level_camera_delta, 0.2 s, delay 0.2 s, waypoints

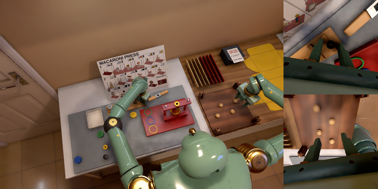R 500 1058 454, 0 100 0, 47 0 -88, 50. L -66 1198 537, 0 100 -1, 82 0 -57, 37. Base. Camera 1240, -5 90 43, 100 5 0

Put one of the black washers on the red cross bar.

R500500500499501500500 L500500500500500501479 B500500500
